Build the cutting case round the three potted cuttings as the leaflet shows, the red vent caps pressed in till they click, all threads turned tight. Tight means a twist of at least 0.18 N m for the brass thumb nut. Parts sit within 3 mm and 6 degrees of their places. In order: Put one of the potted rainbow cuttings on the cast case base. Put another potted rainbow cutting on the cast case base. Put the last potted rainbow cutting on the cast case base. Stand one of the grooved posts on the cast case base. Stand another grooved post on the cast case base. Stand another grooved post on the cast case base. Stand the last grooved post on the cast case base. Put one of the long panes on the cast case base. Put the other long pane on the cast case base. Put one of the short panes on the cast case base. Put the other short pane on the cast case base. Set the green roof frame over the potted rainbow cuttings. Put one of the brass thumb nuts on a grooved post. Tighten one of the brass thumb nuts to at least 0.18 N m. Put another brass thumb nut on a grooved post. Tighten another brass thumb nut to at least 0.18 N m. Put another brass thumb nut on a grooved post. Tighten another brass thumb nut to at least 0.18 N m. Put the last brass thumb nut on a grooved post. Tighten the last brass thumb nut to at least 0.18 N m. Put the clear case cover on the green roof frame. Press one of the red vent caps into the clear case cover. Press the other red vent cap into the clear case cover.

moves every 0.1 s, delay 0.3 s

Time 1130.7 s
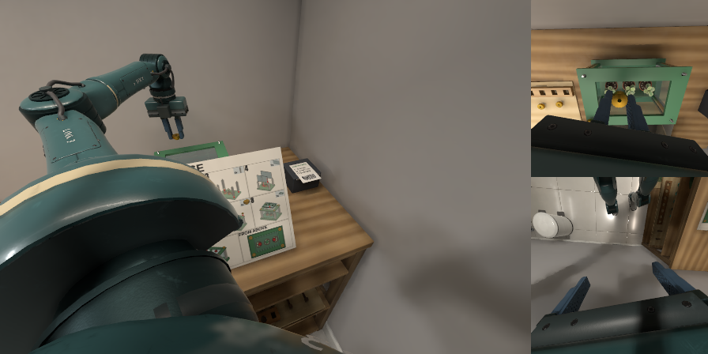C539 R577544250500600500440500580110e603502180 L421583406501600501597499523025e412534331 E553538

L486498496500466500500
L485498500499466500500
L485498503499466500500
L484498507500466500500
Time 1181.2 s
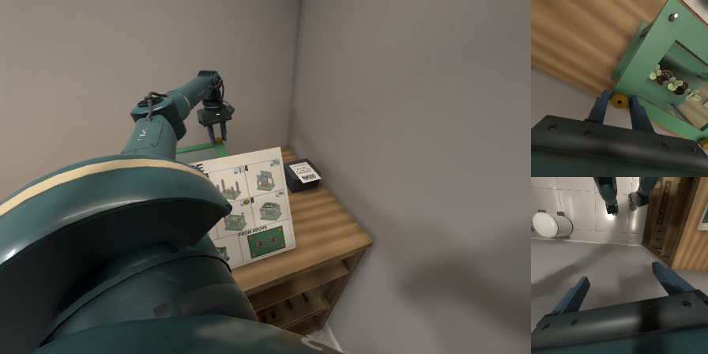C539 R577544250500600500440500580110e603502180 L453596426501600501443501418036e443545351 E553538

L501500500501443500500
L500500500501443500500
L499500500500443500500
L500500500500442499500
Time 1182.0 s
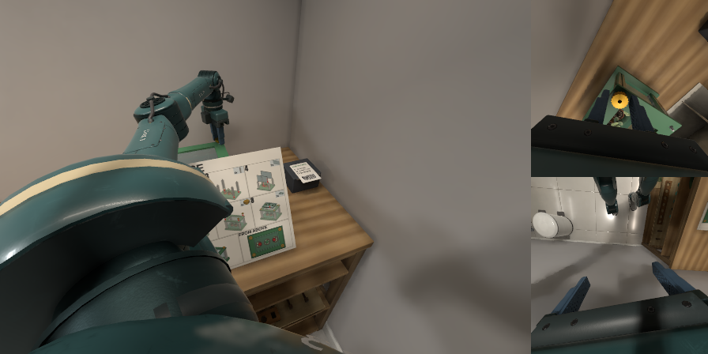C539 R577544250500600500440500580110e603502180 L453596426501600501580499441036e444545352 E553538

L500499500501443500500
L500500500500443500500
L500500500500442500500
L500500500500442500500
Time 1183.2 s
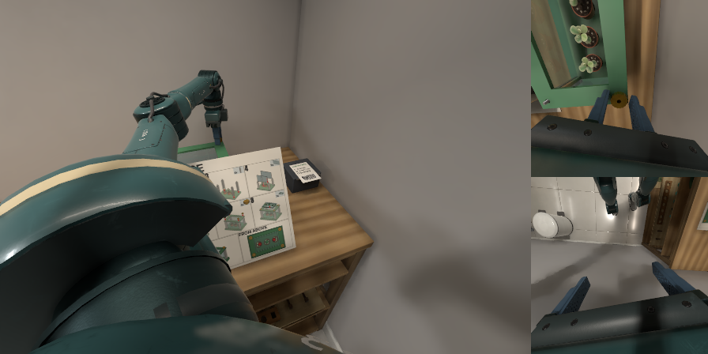C539 R577544250500600500440500580110e603502180 L453596426501600501475499597036e443545351 E553538

L500500500500465500500
L500500500500486500500
hold
L500500500500500500465
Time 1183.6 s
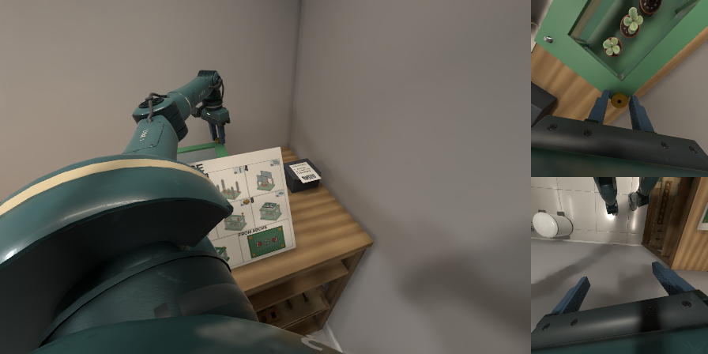C539 R577544250500600500440500580110e603502180 L453596426501600501413500549036e444545352 E553538

hold
hold
hold
L500500500500504500500
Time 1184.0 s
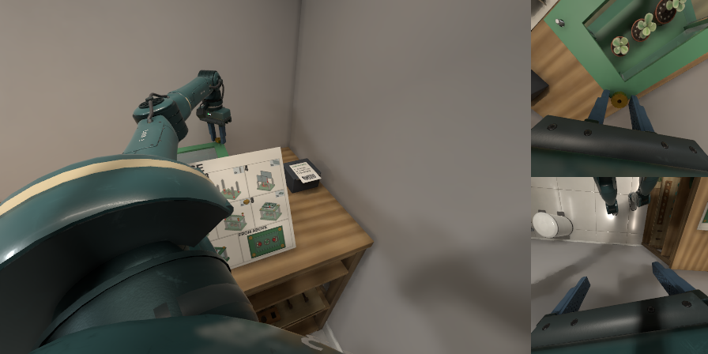C539 R577544250500600500440500580110e603502180 L453596426501600500412500547027e444545352 E553538

L500500500500523500500
L500500500500544500500
L500500500500555500500
L500500500500557500500
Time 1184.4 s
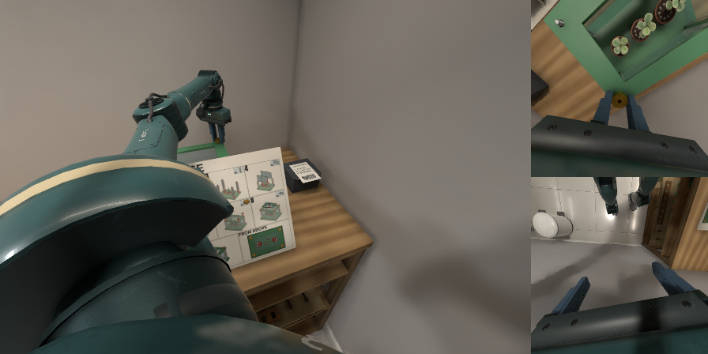C539 R577544250500600500440500580110e603502180 L453596426501600500414500551026e444545352 E553538

L500500500500558500500
L500500500500558500500
L500500500500558500500
L500500501500557500500
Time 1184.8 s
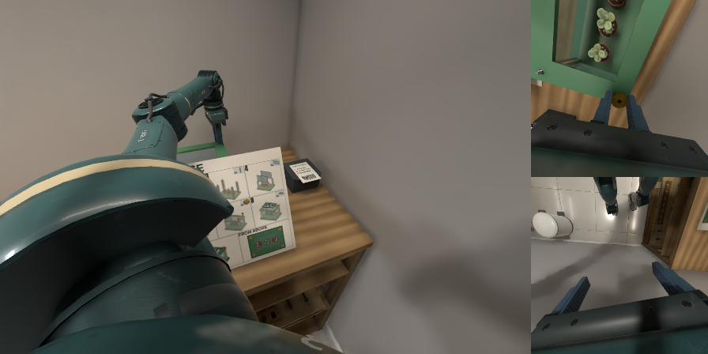C539 R577544250500600500440500580110e603502180 L453596426501600501474500597026e443545351 E553538

L500500501500557501500
L500500500500557501500
L500500500500558500500
L500500500500558500500
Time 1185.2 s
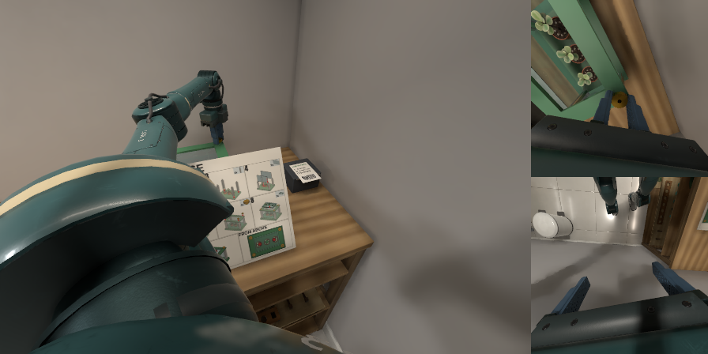C539 R577544250500600500440500580110e603502180 L453596426501600500562499579026e444545352 E553538

L500500500500558500500
L500500500500558501500e499496501
L500500501500557501500
L500500501500557500500
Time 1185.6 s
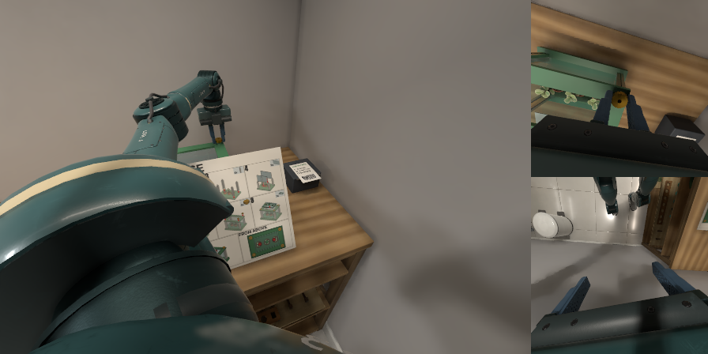C539 R577544250500600500440500580110e603502180 L453596426501600501598499518026e444545352 E553538

L500500500500557500500
L500500500500558500500
L500500500500558500500
L500500500500558500500
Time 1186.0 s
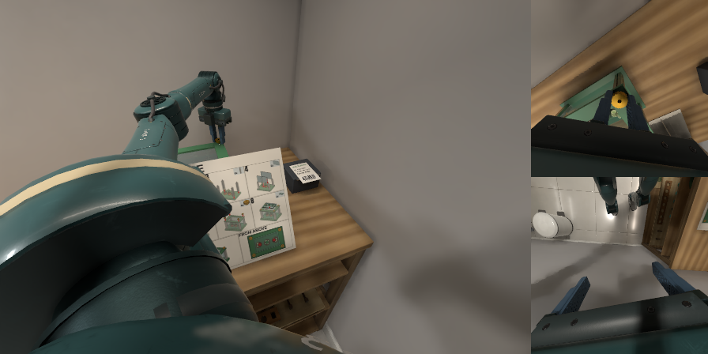C539 R577545250500600500440500580110e603502180 L453597426501600500581499441026e444545352 E553538

L500500500501557500500
L500500500500557500500
L500500500500558500500
L500500501500558500500
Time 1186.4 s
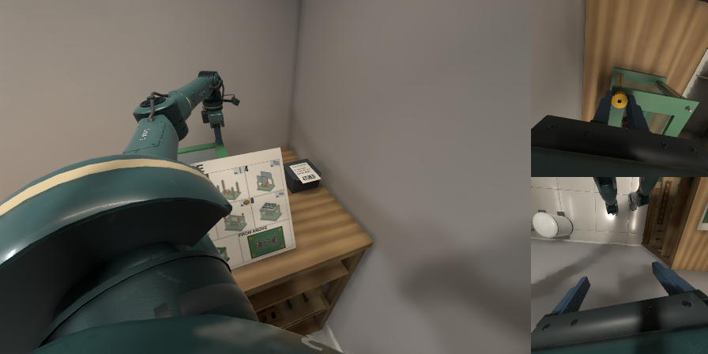C539 R577545250500600500440500580110e603502180 L453597426501600500511500401026e444545352 E553538

L500500500500557500500
L500500500500557500500
L500500500500558500500
L500500500500554500500
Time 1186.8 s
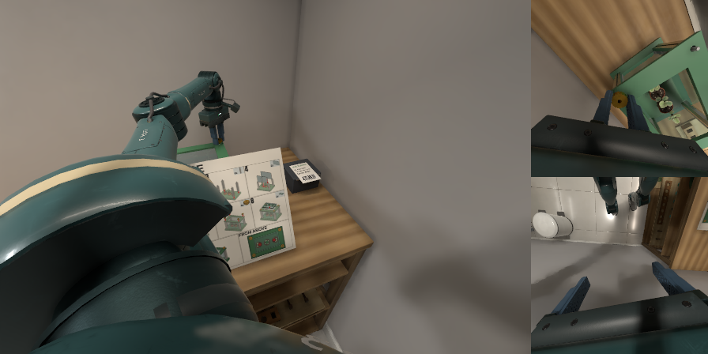C539 R577545250500600500440500580110e603502180 L453597426501600500435501424026e444545352 E553538

L500500500500535500500
hold
hold
hold
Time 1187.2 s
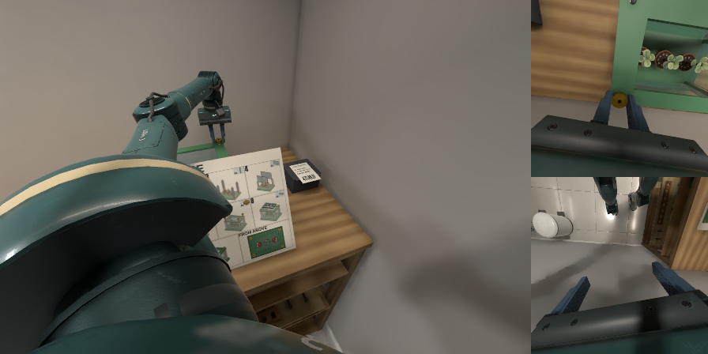C539 R577545250500600500440500580110e603502180 L453597426501600500400501491026e444545352 E553538

L500500500500500500510
hold
hold
hold
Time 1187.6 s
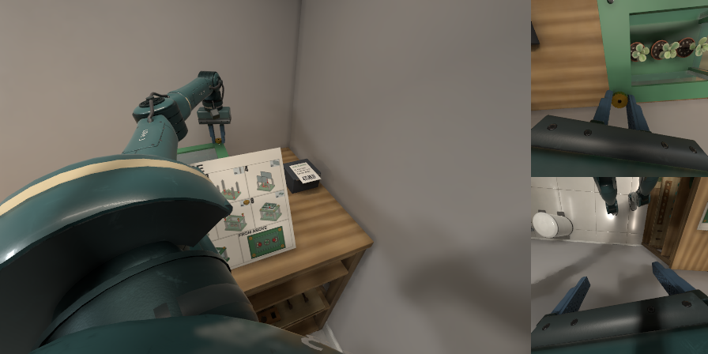C539 R577545250500600500440500580110e603502180 L453597426501600500400501496029e444545352 E553538

L500500500501488500500
L500500500501466500500
L500500500500449500500
L500500500500443500500
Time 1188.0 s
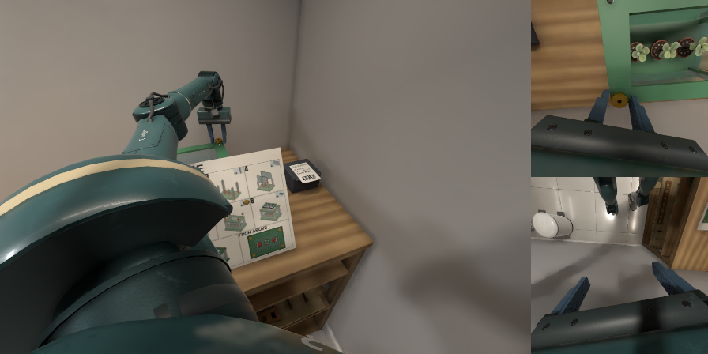C539 R577545250500600500440500580110e603502180 L453597426501600501401501490036e443545351 E553538

L500500500500443500500
L500500500500443500500
L500500500500443499500
L501500500501443499500
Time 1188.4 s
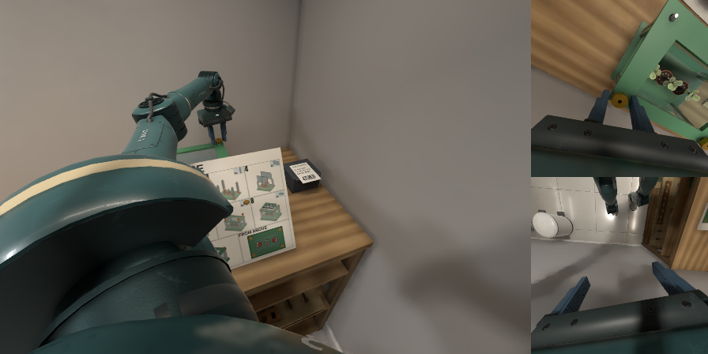C539 R577545250500600500440500580110e603502180 L453597426500600501435501424036e443545351 E553538

L500500500501442500500
L500500501500442500500
L500500501500443500500
L500500500500443500500
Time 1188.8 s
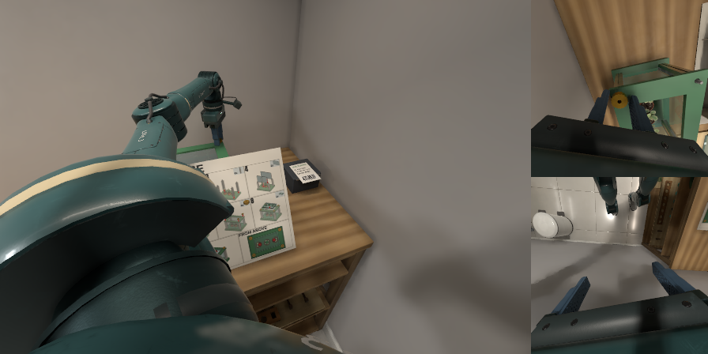C539 R577545250500600500440500580110e603502180 L453597426501600501511501401036e443546351 E553538

L500500500500443500500
L500500500500442500500e499497500
L500500500501443500500
L499500500501443500500
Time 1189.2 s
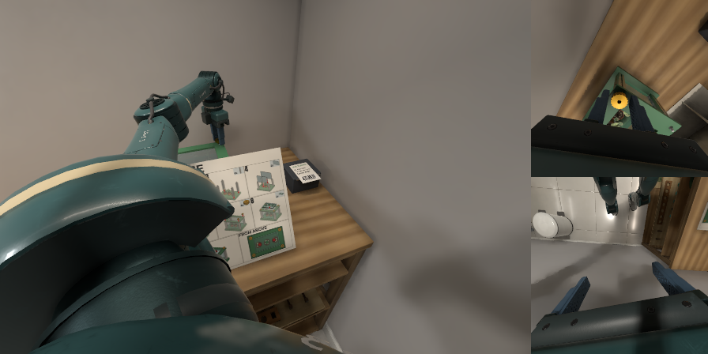C539 R578545250500600500440500580110e603502180 L453597426501600500586499449036e444546352 E553538

L500500500500443499500
L500500500500442499500
L500500500500442500500
L500500500500443500500
